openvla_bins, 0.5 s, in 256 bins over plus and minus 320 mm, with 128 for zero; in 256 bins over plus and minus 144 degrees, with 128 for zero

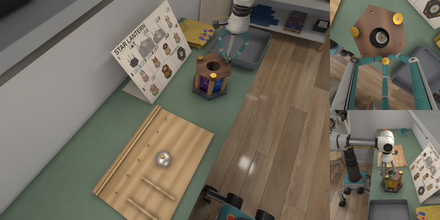R 274 -224 761, 8 52 85, 41 -79 45, 20, tips 0 -15 199, 16 6 200, -14 8 200. Base. Camera 706, -8 -52 -85

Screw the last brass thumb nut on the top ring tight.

128 128 128 133 158 176 7 128 128 128 127 128 127 129 128 127 128 128 128
